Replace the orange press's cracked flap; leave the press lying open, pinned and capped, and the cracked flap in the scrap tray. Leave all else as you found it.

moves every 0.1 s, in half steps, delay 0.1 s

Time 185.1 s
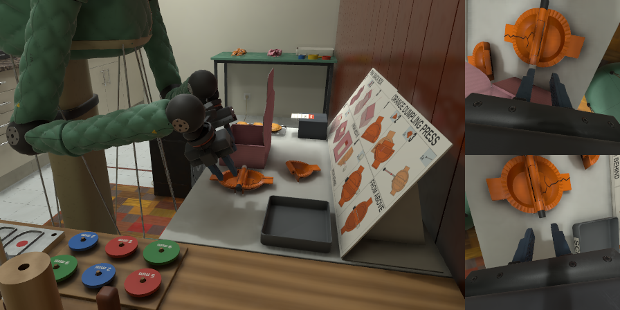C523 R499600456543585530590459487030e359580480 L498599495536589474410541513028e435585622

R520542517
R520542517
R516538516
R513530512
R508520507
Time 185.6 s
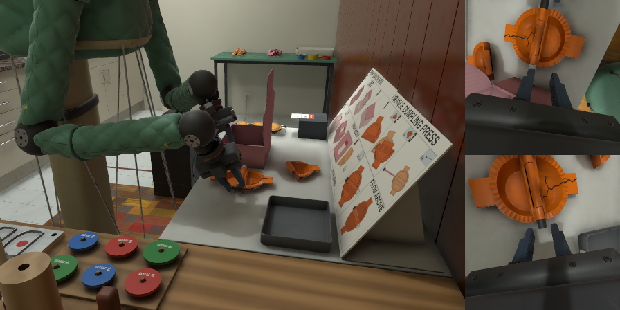C523 R504611461542585531591460488030e362581483 L498599495536589474410541513028e435585622

R505512506
hold
hold
hold
R497500501500500500470
hold
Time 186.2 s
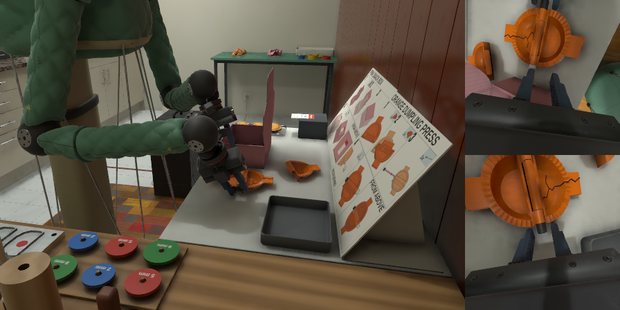C523 R505613461542585530591459488030e364582484 L498599495536589473410541513028e435585622

hold
hold
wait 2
R497500497
R493500489
R489500482
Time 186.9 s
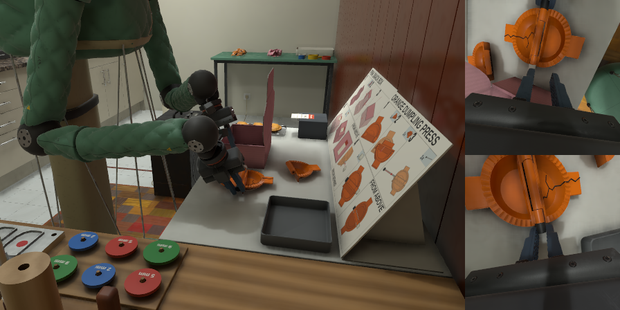C523 R505613461542585531591460488015e363582484 L498599495536589473410541513028e435585622

R484500472
R480500464 L497502495
R479500460 L495502482
R479500462 L493500468e508498469
R481500467 L493500462e510498463
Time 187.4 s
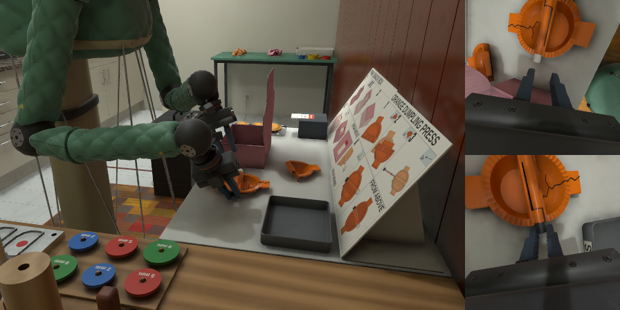C523 R502613453542585531591460488015e361580479 L498599493536589473410541513028e434585620

R485502474 L496500467e509498465
R490500480 L495500475500500500500
R493500489 L496500486
L497502495
hold
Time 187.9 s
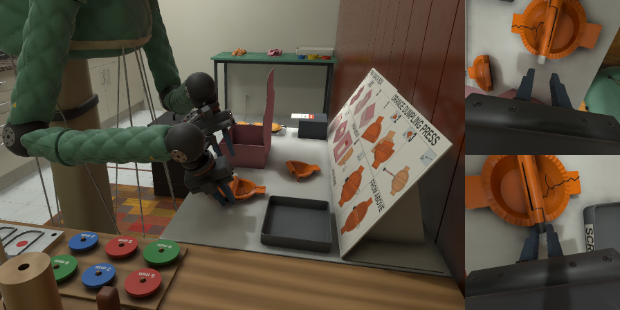C523 R498613446542585531591460488015e359579476 L497599485536589474410541513028e436585613

hold
hold
L505512497
L511524493
L518536491e511498493
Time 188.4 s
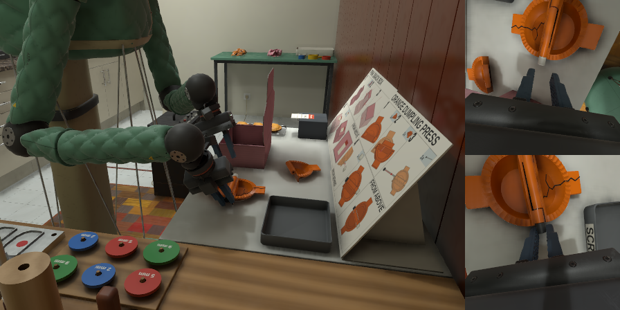C523 R498613446542585531591460488015e359579476 L498601484536589474410541513028e436585613

L520544490e513496492
L518544489500502500500e511496491
L514538490e507498490
L511530493e505498491
L506522495e504500493
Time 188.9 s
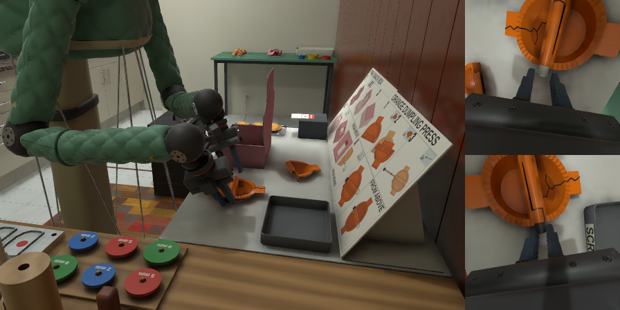C523 R498613446542585531591460488015e359579476 L503611481536590474410540514028e438585611

hold
L499506502
hold
hold
L497500501500500500472
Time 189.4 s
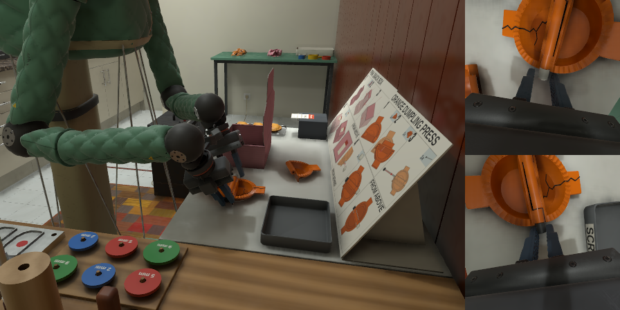C523 R498613446542585531591460488015e359579476 L504613481536589474410540514028e438585611

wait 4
R498500499 L499500504
hold
R497500495 L499500508
R496500492 L500500513
R495500488 L501502515
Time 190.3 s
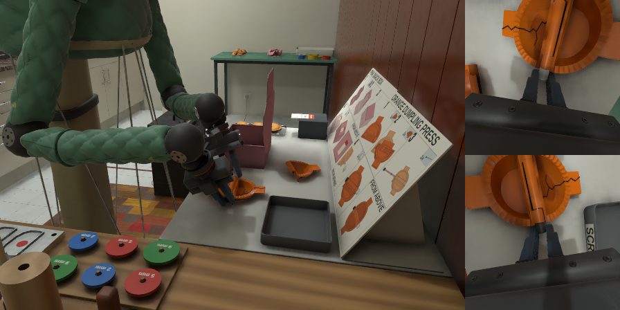C523 R498613446542585531591460488015e359579476 L503613481536589473410540514015e438585611

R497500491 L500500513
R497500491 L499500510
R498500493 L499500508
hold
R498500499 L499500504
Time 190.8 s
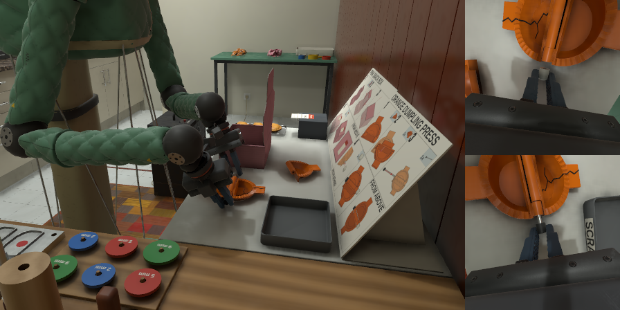C523 R498613443542585531591460488015e359579474 L504613484536590474410540514015e437585613

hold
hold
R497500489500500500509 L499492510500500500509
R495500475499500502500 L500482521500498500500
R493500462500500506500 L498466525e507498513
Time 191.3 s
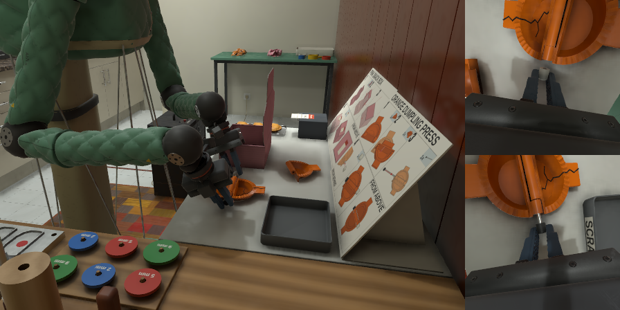C523 R498613442542585531591460488015e359579473 L504613484536590474410540514015e437585614

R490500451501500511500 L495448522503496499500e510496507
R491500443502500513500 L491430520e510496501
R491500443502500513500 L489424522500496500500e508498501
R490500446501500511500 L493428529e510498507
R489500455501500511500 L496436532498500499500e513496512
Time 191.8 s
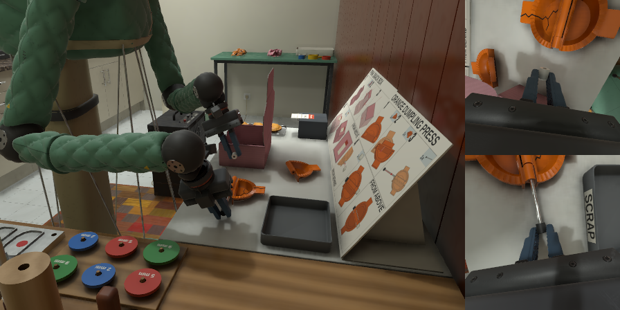C523 R496613429534588532594468487015e363578462 L503598490537590475409541512016e438584616

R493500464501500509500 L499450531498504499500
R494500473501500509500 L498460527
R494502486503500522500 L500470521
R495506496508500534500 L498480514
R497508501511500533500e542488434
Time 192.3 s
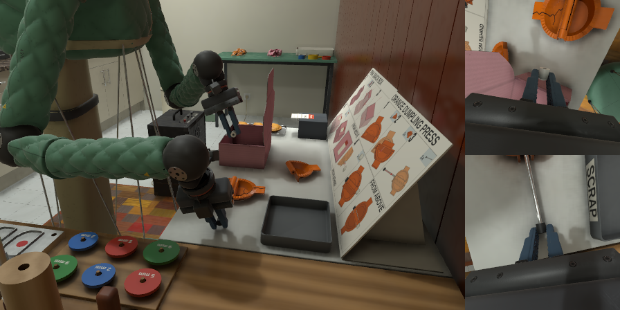C523 R494613420523591534597480487015e367576453 L502585497537589474410541512016e440584620

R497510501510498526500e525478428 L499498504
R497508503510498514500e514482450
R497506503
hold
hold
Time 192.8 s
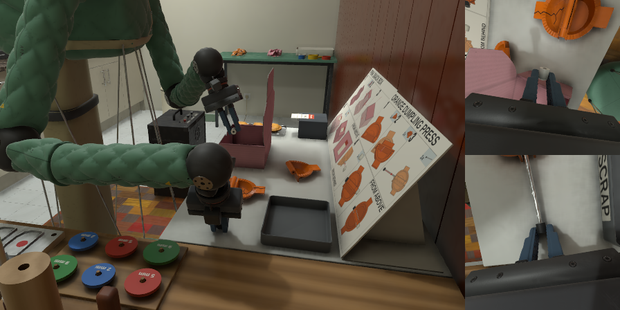C523 R494616420506591541599500487015e373573440 L502584498537589474410541512016e440584620

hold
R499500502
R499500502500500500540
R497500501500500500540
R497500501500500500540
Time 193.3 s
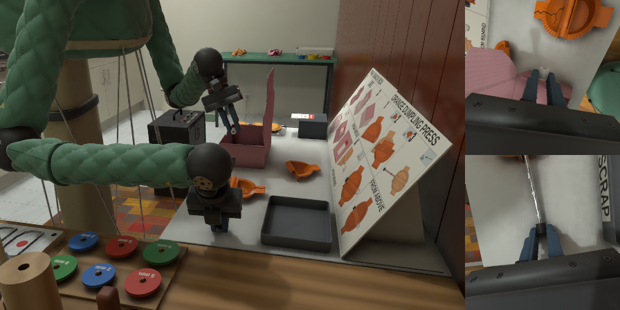C523 R494616420506591541599500487017e373573441 L503584498537589474410541512016e440584620

R497500501500500500520
hold
hold
R499496502
R498480499e495486471
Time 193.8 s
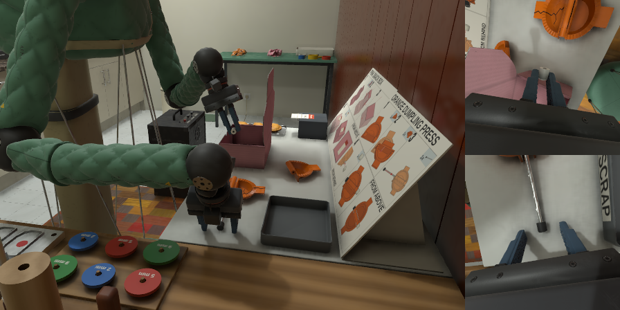C523 R494616420506591542599500487058e373573440 L503584498537589474410541512016e440584620

R499460497500504500500e486474451
R504440508496518501500e483476461
R511428525491536501500e482482477
R520424548486558504500e492506518
R527428565484574505500
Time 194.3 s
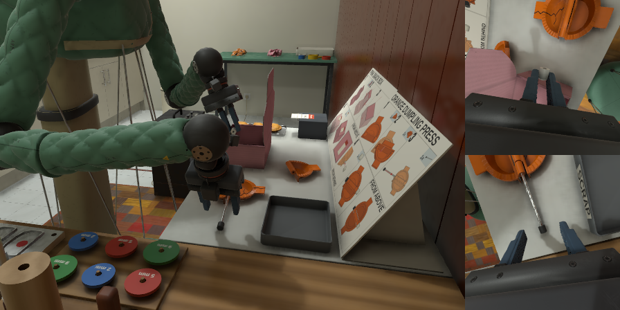C523 R496601422512593535595500468058e369568433 L502584498537589474410541512016e440584620

R531438579487586507500
R533448586492594506500
R531470587500596500500
R527490586507592492500e530548675
R528512582509582486500e516532679
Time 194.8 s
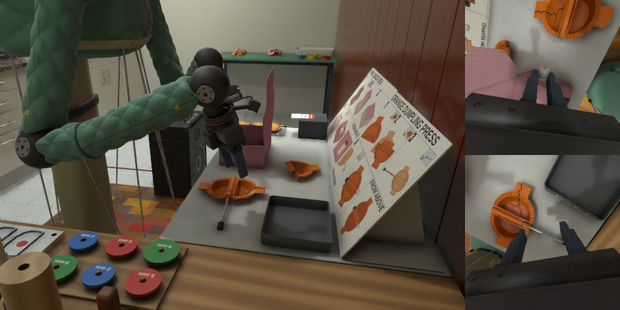C523 R504589444528595512542499409058e375581462 L503584498537589474409541512016e440584620

R531528573505570483500e509516671
R531536560501556484500e501504630
R527538548498544487500e485498567
R521536532499528491500e480496510
R515528517500516494500e491498503
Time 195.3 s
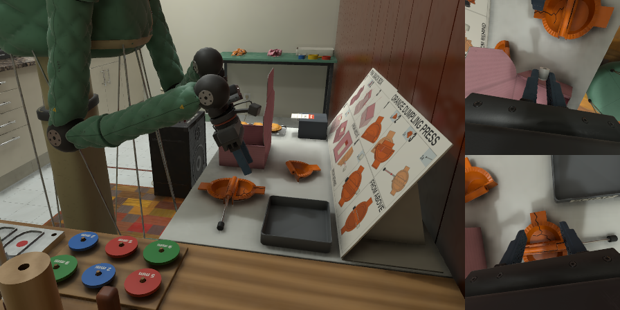C523 R512596460543590495489500401058e375585499 L503584498537589474410541512016e440584620

R506516506
hold
hold
hold
R503514503
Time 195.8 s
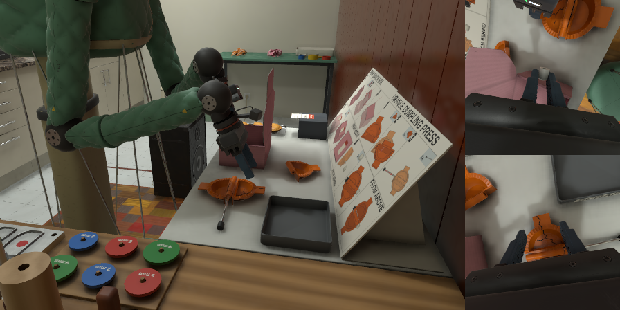C523 R514599461544589494485501401058e374585500 L503584498537589474410541512016e440584620

R510528503498498499500
R516540503
R520546502e510502495
R520544502501498498500e513504493
R517540499e514504496
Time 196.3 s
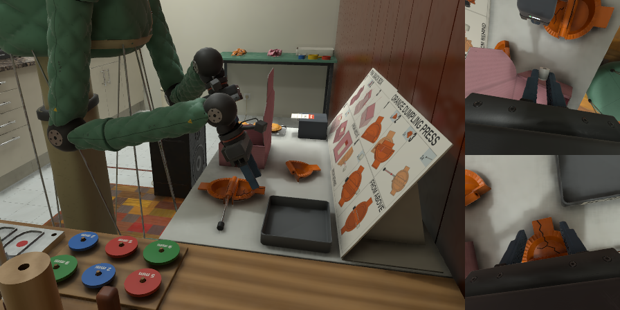C523 R518608461545589493486500401058e375585500 L503584498537589474410541512016e440584620

R515532500e513504498
R510520501
R504510501
hold
hold
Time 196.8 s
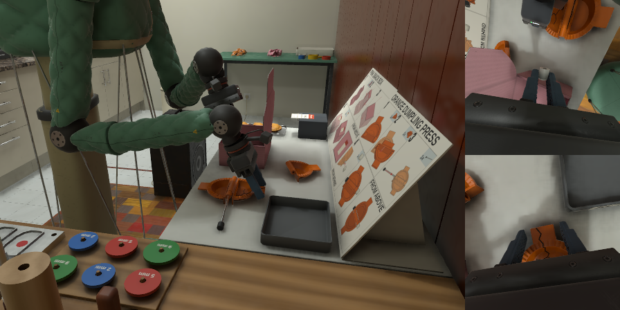C523 R521614461545589494486500401058e377586500 L503584498537589474410541512016e440584620

R497500501500500500460
R497500501500500500460
R499500502500500500460
R499500502498500499490
R497498501498500499490
R497486501500500500490
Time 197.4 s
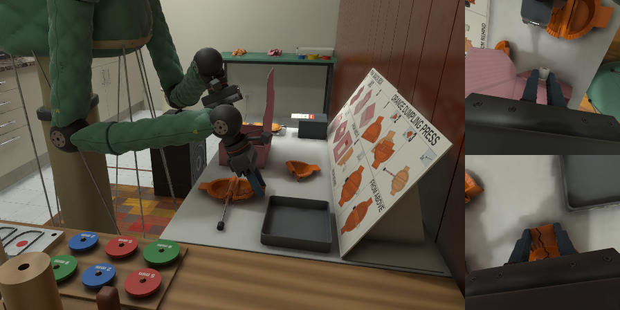C523 R521614461545589494486500401039e377586500 L503584498537589474410541512016e440584620

R499470502
R502450494e517504486
R507438483500498500500e529506482
R519440460501496498500e560510509
R533450435501494496500e597514544
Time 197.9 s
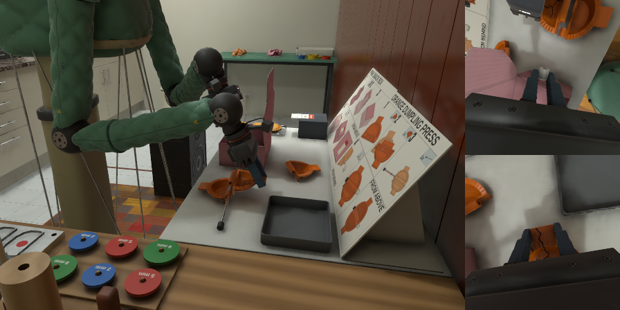C523 R522604459545589494487500401039e380586498 L503584498537589474410541512016e440584620

R549462417501496496500e627512549
R561468402501502498500e648506536
R566482399498512499500e635502503
R565492401497520501500e618498479
R560506410497526503500e616492497
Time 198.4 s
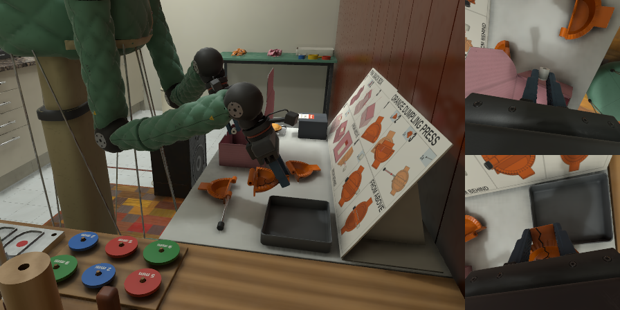C523 R535594437548588496487502401039e410588506 L503584498537589474409541512016e440584620

R548520427497526503500e601486513
R536544453497520503500
R519560473497512501500
R506566487
R501558496500502500500e494502498
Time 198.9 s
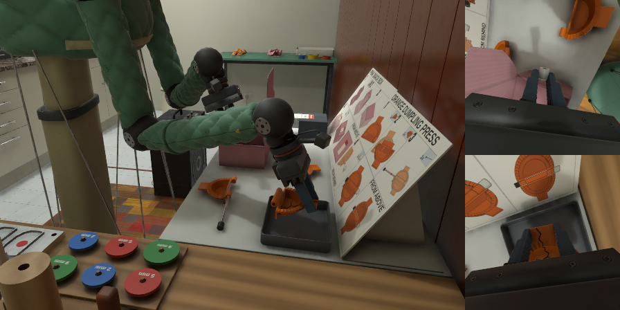C523 R547602420544589486469500405039e430586506 L503584498537589474410541512016e440584620

R499542502e495502496
R499528502e499500497
R497512503e502500501
Re503500499
R497500501
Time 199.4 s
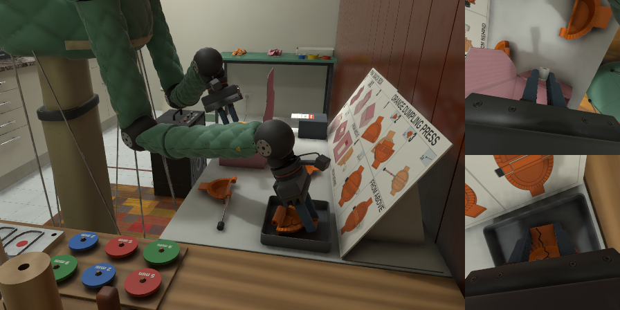C523 R548613420543589486469500405039e428587506 L503584498537589474410541512016e440584620

hold
R499500502500500500519
hold
hold
hold
R497496501
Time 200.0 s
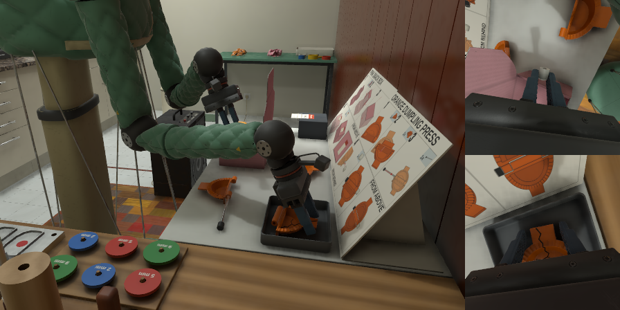C523 R548613420543589486468500405058e428587506 L503584498537589474410541512016e440584620

R495482503
R492464506497498501500
R495452522492484504500e496502486
R500448540487466508500e485504468
R505458556479448514500e471506451
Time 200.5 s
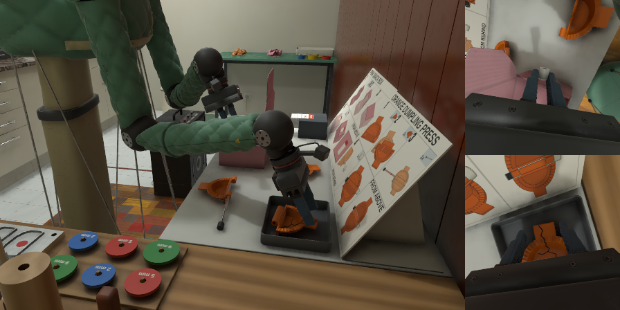C523 R547606421543589486473498404058e427587506 L503584498537589474410541512016e440584620

R512466573470430516500e464506436
R518476583467420512500e457506425
R522482589464412507500e454504414
R524488589465408504500e461500406
R525492588470408503500e475494400
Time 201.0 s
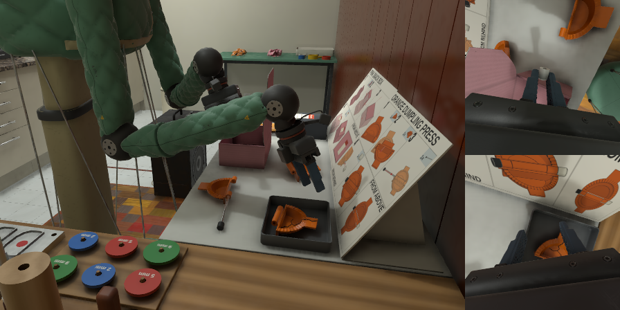C523 R551598440541590487535471411058e416588489 L503584498537589474410541512016e440584620

R525496588473408504500e492486393
R525498586475408507500e509480392
R523500585477406507500e526476393
R522500583479406508500e541472398
R521500580482406509500e556468404
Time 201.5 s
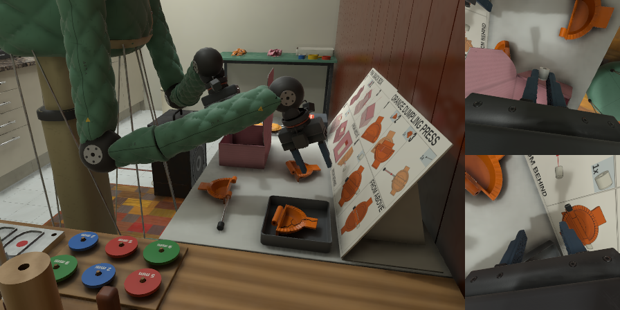C523 R558596463542591500588459475058e414585462 L503584498537589474410541512016e440584620

R519498573488408511500e570464413
R518498569493410515500e583460424
R516496562495412517500
R513496557493414521500
R513496552493416523500
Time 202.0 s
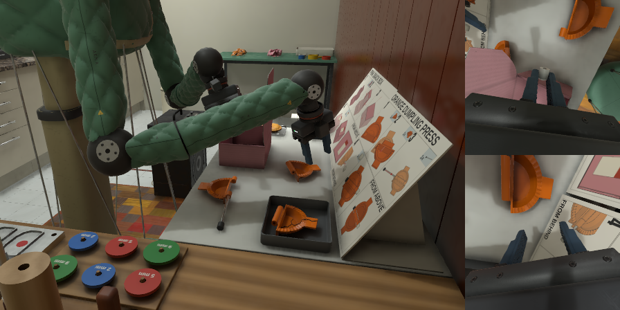C523 R563596481524596517579471553058e431576441 L503584498537589474410541512016e440584620

R514496549491416522500
R512498542488422519500
R511498539486428517500
R509500532487438515500e593444477
R509502526488448513500e587436469
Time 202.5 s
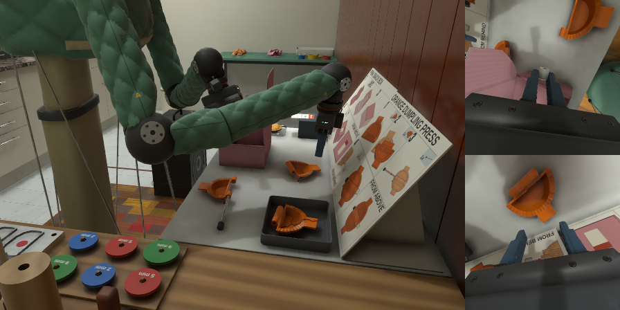C523 R566596493493599513527489596058e457564434 L503584498537589474410541512016e440584620

R507504517489458509500e574438471
R504510514492470506500e552460487
R501512509493478502500
R499508508497488501500
R498502506 L497500501
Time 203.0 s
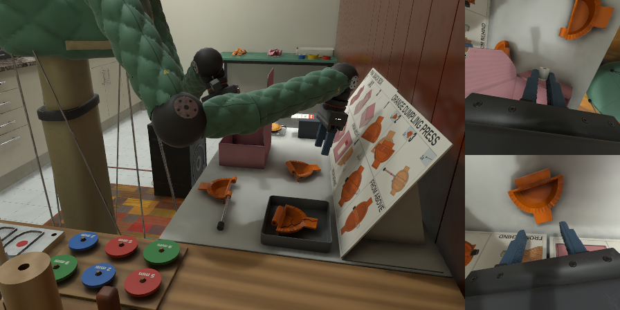C523 R568598497483599499492500600058e472552428 L503584498537589474410541512016e440584620

hold
hold
R496514501
R493528502
R489544501498500499500
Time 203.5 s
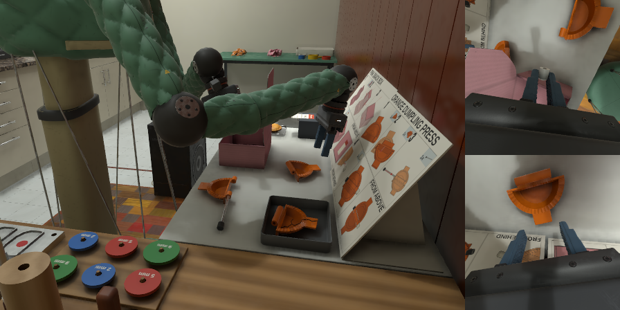C523 R567600498482598498490500599058e472552429 L502584498537589474410541512016e440584620

R489550501
R487550500
R491542501
R492534499
R494524500
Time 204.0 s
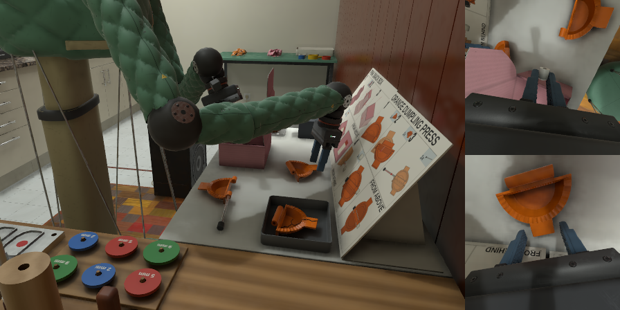C523 R565612497483598498490500599058e469555430 L502584498537589474410541512016e440584620

R496512501
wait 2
R497500501500500500460
R497500501500500500460
R497500501500500500460
R497500501500500500460
